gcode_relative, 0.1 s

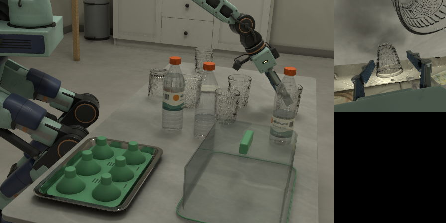R 854 -63 515, 58 1 -82, 0 100 1, 107. Base. Camera 384 -1471 1005, 6 93 -37, 100 -5 4

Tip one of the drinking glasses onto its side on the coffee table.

G91 G1 X1.9 Y0.2 Z-2.7 A0.3 B-0.3 C0.1 S67.3
